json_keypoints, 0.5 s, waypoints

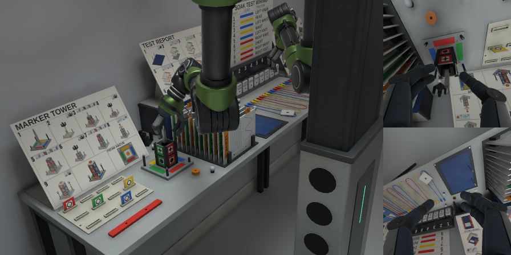R 329 -517 263, 29 -11 -95, 34 94 0, 50, tips 0 -34 145, 12 33 146, -12 33 146. L 472 6 141, 27 -5 -96, 29 96 3, 46, tips 0 32 145, 12 -31 146, -12 -31 146. Base. Camera -380 841 715, 60 -68 -43, -77 -64 -6
{"right": {"points": [294.1, -504.4, 376.9, 317.6, -550.1, 263.0, 341.2, -484.6, 262.9], "thumb": [0.0, -33.6, 145.3], "index": [11.5, 33.0, 146.4], "middle": [-11.5, 33.1, 146.4]}, "left": {"points": [440.3, 11.4, 256.5, 482.0, 37.6, 142.2, 462.8, -25.9, 139.9], "thumb": [0.0, 32.5, 145.3], "index": [11.5, -30.8, 146.3], "middle": [-11.5, -31.1, 146.4]}, "base": [0.0, 0.0, 0.000]}

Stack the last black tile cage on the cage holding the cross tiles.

{"right": {"points": [294.3, -504.2, 376.9, 317.9, -549.9, 263.0, 341.4, -484.6, 262.8], "thumb": [0.0, -33.5, 145.4], "index": [11.5, 33.1, 146.3], "middle": [-11.5, 32.9, 146.4]}, "left": {"points": [564.5, 18.3, 366.1, 613.8, 25.8, 251.8, 563.0, -19.0, 247.1], "thumb": [0.0, 33.5, 145.4], "index": [11.5, -31.9, 146.2], "middle": [-11.5, -31.6, 146.3]}, "base": [0.0, 0.1, 0.000]}
